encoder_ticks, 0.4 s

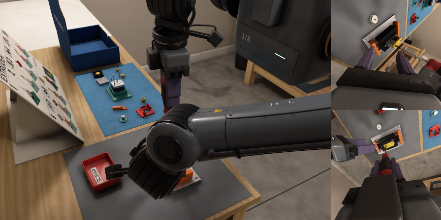R joints 150 -8 -129 100 -29 51 -143, 411 66 242, 0 0 -100, -20 -98 0, 30. L joints 109 41 -124 96 -44 53 -56, 454 132 111, -39 -59 -71, -38 -59 71, 60. Torso joints 523. Base. Camera 657 525 595, -36 -71 -60, -89 45 0
3753,1958,575,3182,1715,2627,418,30,3291,2513,638,3137,1547,2655,1408,60,523,0,0,2048

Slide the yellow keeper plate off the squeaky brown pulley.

3682,1995,662,3161,1542,2599,912,0,3291,2513,637,3137,1547,2654,1407,60,523,0,0,2048
